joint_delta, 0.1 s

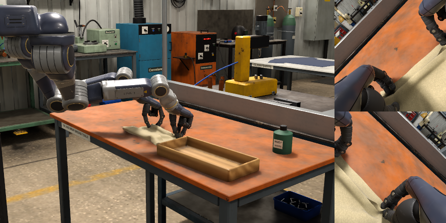R joints -55 57 80 80 -33 -62 -39, 590 -73 15, 1 0 -100, 97 23 1, 0, tips 15 38 125, 26 47 125, 8 50 125, -10 43 56, -22 42 51. L joints 29 39 -60 87 18 -72 28, 570 107 15, 1 -2 -100, -99 14 -1, 25, tips 15 -28 124, 23 -68 125, 7 -68 125, -10 -40 65, -21 -39 59. Torso joints 603. Base. Camera -252 -1469 499, 48 85 -23, 87 -49 0

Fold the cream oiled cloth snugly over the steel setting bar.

R501497503494502503500500t503525490i495490496m497488494r500500500l501500500 L503500493494500509502506t500505501i500498501m500498501r500500501l500500501 B500500500
